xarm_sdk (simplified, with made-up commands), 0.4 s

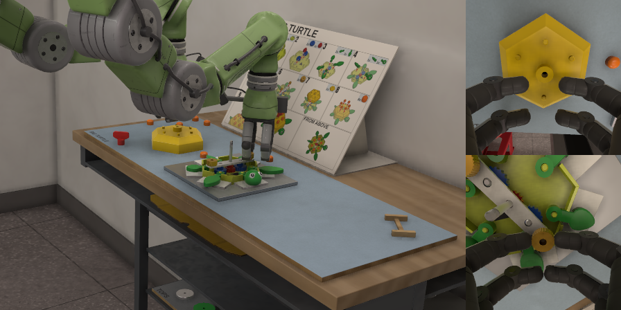R 532 -8 42, 0 0 -100, 67 74 0, 19, tips 18 -17 131, 18 18 131, -18 8 128, -18 -8 127. L 469 232 70, 0 -1 -100, 4 -100 1, 27, tips 19 21 131, 18 -21 131, -18 -20 130, -18 20 130. Base. Camera -344 -1142 522, 55 77 -31, 82 -57 5
right.set_servo_cartesian([531.6, -8.3, 41.8, -179.8, -0.1, 137.7])
right.set_gripper_position(126)
right.move_thumb(18.3, -17.2, 130.7)
right.move_index(18.4, 17.5, 130.8)
right.move_middle(-18.4, 8.1, 127.9)
right.move_ring(-18.4, -8.3, 127.4)
left.set_servo_cartesian([469.0, 232.0, 70.2, 179.6, -0.1, 2.4])
left.set_gripper_position(180)
left.move_thumb(18.9, 21.3, 130.8)
left.move_index(18.4, -21.4, 130.7)
left.move_middle(-18.4, -20.4, 130.2)
left.move_ring(-18.4, 20.3, 130.3)
base.move(0.0, 0.0, 0.0)

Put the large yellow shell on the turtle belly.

right.set_servo_cartesian([535.4, 7.3, 42.2, -179.9, 0.1, 193.2])
right.set_gripper_position(170)
right.move_thumb(18.3, -21.0, 130.7)
right.move_index(18.4, 20.1, 130.9)
right.move_middle(-18.4, 18.2, 129.9)
right.move_ring(-18.4, -18.1, 129.7)
left.set_servo_cartesian([469.4, 232.1, 70.0, 179.6, 0.0, 2.4])
left.set_gripper_position(179)
left.move_thumb(18.8, 21.3, 130.8)
left.move_index(18.4, -21.3, 130.6)
left.move_middle(-18.4, -20.3, 129.9)
left.move_ring(-18.4, 20.5, 130.3)
base.move(0.1, -0.1, 0.0)
